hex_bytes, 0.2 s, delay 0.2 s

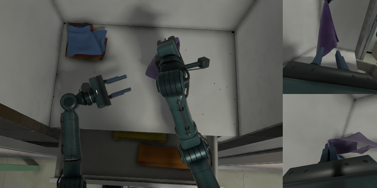R 103 757 378, 10 56 82, 42 73 -54, 3. L -46 946 304, 94 -1 33, 33 17 -93, 38. Base. Camera 1916, 1 96 27, 100 -1 0

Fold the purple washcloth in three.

80B7F880F825851931F987F781980B84A7FF7D8A73800800800
